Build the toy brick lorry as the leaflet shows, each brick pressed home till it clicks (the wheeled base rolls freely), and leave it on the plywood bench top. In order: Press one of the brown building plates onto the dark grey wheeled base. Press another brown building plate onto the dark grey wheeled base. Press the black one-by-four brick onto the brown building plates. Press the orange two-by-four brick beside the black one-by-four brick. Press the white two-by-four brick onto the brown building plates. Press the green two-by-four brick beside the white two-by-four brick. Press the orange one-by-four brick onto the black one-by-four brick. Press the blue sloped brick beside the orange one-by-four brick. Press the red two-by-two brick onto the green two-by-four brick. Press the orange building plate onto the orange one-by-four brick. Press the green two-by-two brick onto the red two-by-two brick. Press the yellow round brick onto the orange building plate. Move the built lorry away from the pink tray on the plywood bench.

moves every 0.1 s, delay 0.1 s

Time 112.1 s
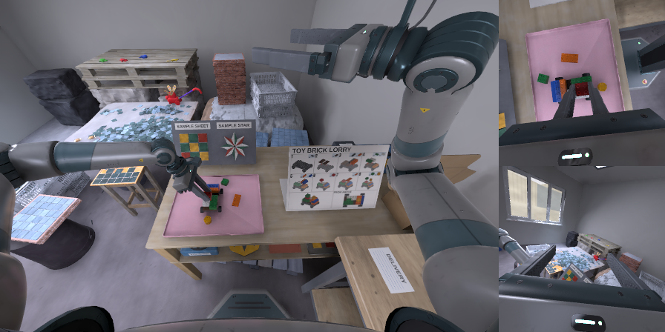C547 R512520357424507564563491577128e610585323 L455651347535594501502500400030e361563306 E500547

L501502499
hold
hold
hold
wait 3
L501499498
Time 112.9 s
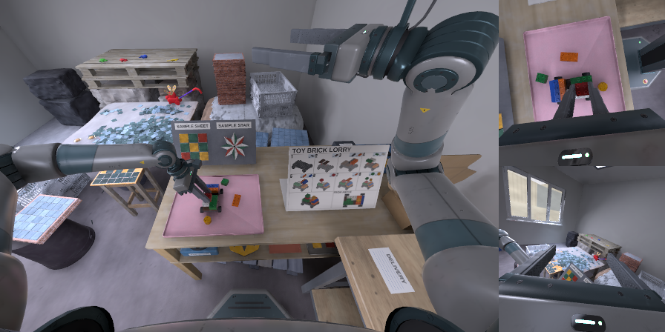C547 R512520357424507564564491577128e609585323 L455653347535594501502500400030e361564306 E500547

hold
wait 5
L501500500
L502501500e503497504
L502503500e504501504
L502505500501499500500e503501503
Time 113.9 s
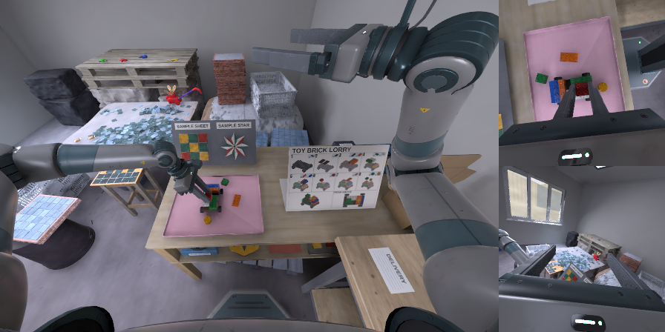C547 R512520357424507564564491577128e609585323 L455653347535594501502500400030e361564307 E500547

L501507499e503505502
L500508499
L500507499500500500500
L500505499
L501504499
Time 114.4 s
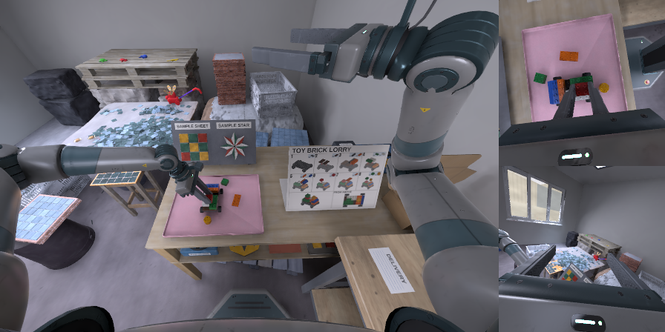C547 R512520357424507564564491577128e609585323 L455657347535594502503500400030e362565307 E500547

L501503499
hold
L502501499
L502501499
hold
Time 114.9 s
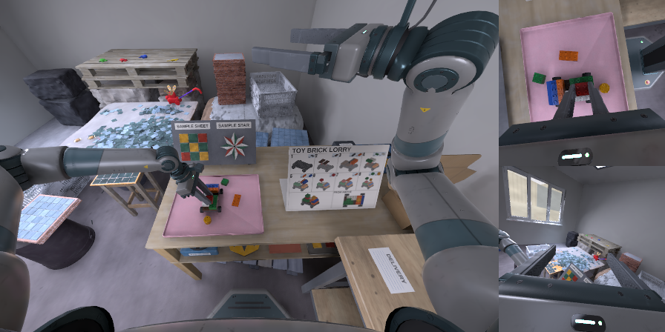C547 R512520357424507564564491577128e609585323 L456658347535594501503500400030e362566307 E500547

L502501499
L501502499
L501505499
L500508498
L500510498499500500500
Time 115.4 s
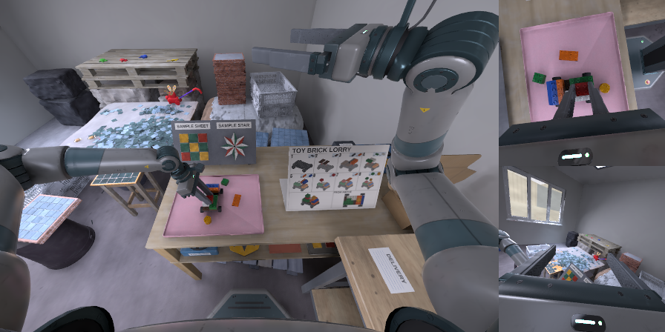C547 R512520357424507564564491577128e609585323 L456658347535594502503500400030e362566308 E500547

L500510498
L500510498
hold
L500506497
L500502497
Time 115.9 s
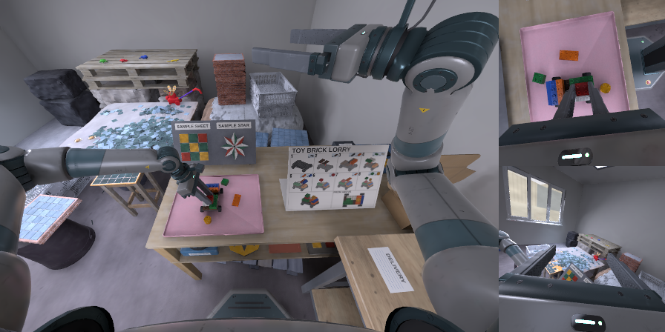C547 R512520357424507564564491577128e609585324 L456659348535594502503501400030e362567308 E500547

L500501497500500500500
hold
hold
hold
hold
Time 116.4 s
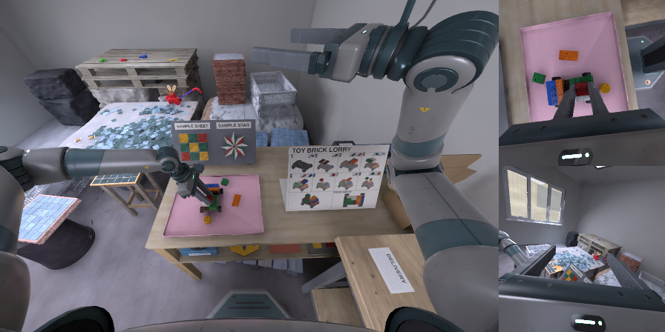C547 R512520357424507564564491577128e609585323 L456659347535594502503500400030e362567307 E500547

hold
hold
L500499499
hold
hold
